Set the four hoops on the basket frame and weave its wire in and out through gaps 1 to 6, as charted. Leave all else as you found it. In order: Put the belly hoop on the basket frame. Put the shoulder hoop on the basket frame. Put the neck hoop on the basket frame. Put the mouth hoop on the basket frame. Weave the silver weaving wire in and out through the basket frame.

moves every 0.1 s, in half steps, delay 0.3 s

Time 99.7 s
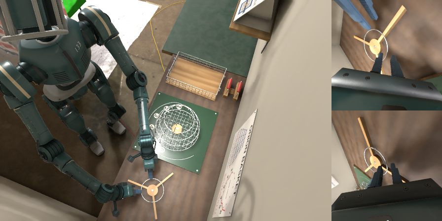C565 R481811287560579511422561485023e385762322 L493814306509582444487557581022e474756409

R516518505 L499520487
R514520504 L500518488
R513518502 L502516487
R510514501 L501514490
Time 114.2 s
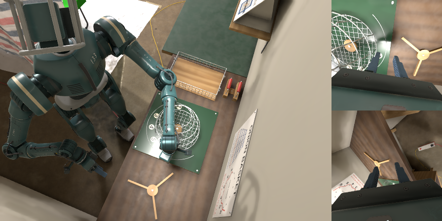C565 R440790305560573467448566554044e337778329 L517794327505600506460508409035e506741398

L500520500
L500506500498498501500
hold
hold
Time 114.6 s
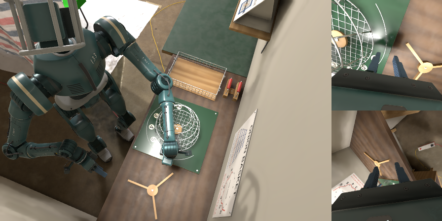C565 R440790305560573467448566554044e337778329 L516805327502600508475508404035e504743397

hold
L500522500
L497542499
L497554499
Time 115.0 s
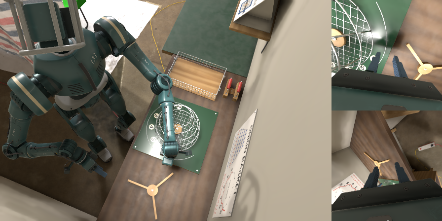C565 R440790305560573467448566554044e337778329 L516805327502600507476508403035e504744397

L497554499
L497546499498502501500
L499530498497502499496
L495516498
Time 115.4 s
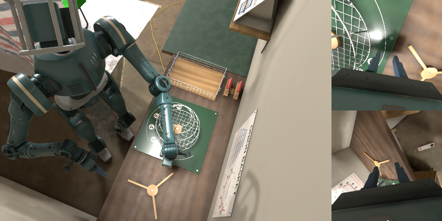C565 R440790305560573467448566554044e337778329 L516813327502600507476508403035e501747396

L490508494500502500495
L477508492501504502500
L465508487497504502494
L456508486497506502500
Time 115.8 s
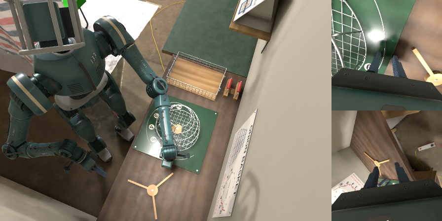C565 R440790305560573467448566554044e337778329 L516819328502600507475508404030e499749394

L452508488497506504495
L448508488500506504500
L451508490498506505495
L453508490498506505500
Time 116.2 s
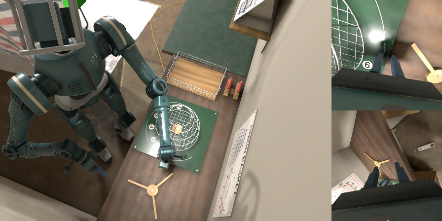C565 R440790305560573467448566554044e337778329 L512819326504600507472508404024e498750394

L461508492
L475510496499502503500
L493508499
L500508500
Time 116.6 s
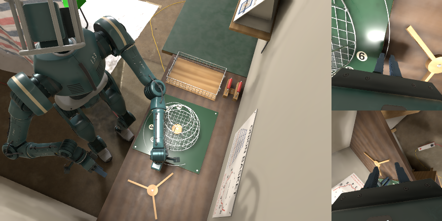C565 R440790305560573467448566554044e337778329 L502820324503600507466508406015e495751393

L500508500
hold
L500504500
L500504500500500500485
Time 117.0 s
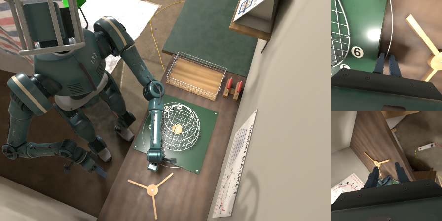C565 R440790305560573467448566554044e337778329 L501822323503600507466507406015e495752393

hold
hold
hold
hold
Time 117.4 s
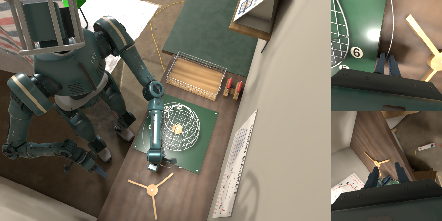C565 R440790305560573467448566554044e337778329 L501822323503600506465507406004e494752393

hold
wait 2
L501484502497500499500e517492511
L499462503492504498500e536488524
L496440500488510495500
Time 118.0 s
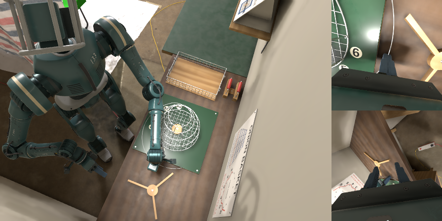C565 R440790305560573467448566554044e337778329 L500822323503600506465507406000e494752393

L494428501485514494500
L497422502483518498500
L498420505483524498500
L498422505484528500500
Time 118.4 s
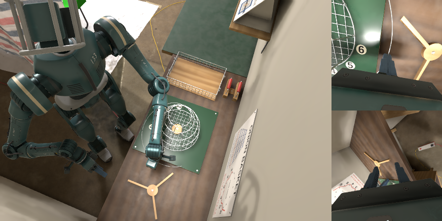C565 R440790305560573467448566554044e337778329 L500810324506600497459500409000e503749399

L497422504484530500500
L498422505484530500500e533470530
L498422505484530500500
L498420505481530499500
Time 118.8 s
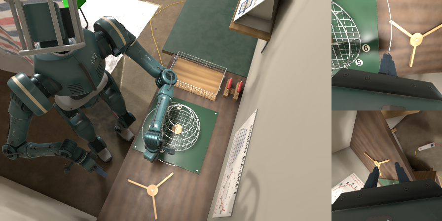C565 R440790305560573467448566554044e337778329 L499793325505598483441489420000e511745407

L498422505483528498500
L498422505484530500500
L497422506484530500500
L497420506484530500500
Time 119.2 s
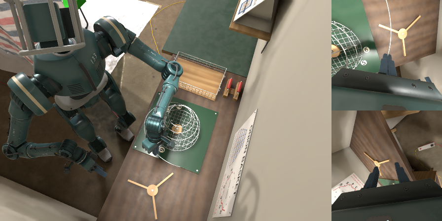C565 R440790305560573467448566554044e337778329 L499775326500595469425480437000e517739414

L497420506483530498500
L497422506481530499500e513474520
L497424506482530501500e512474518
L497424506484528500500
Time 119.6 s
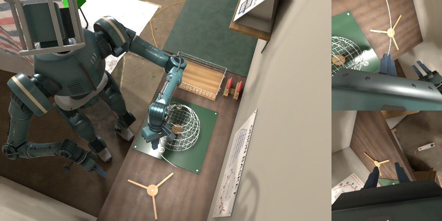C565 R440790305560573467448566554044e337778329 L498757328492590458412474460000e521734418

L495428507486526499500
L497440506487522498500
L497458504490516499500
L498478501494508501500
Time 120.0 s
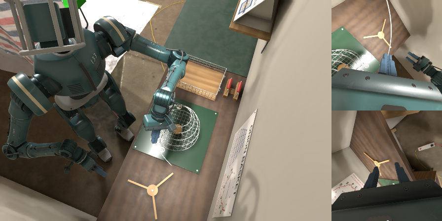C565 R440790305560573467448566554044e337778329 L497741330482585450406470483000e523729421

L500494500
hold
hold
B499500501
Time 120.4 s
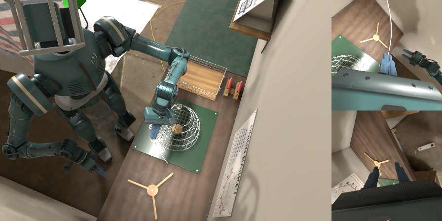C565 R440790305560573467448566554044e337778329 L497735330478582447405470492000e523728422

B499500509
B499500523
B498501539
B496501552
B495501562
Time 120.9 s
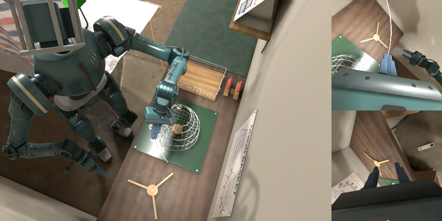C565 R441790305560573468448566554044e338778329 L497735331479582447405470490000e523728423

B495501567
B496502567
L500502500502502499500 B496501564
B496501556
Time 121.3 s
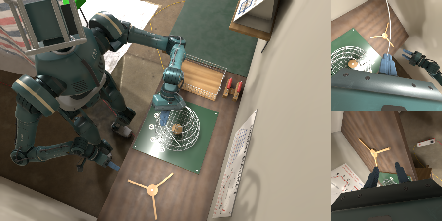C565 R456790314564573477440566545044e350778321 L508735348487582444408469476000e519728443

B497501544
B498501531
B499500515
L502500499
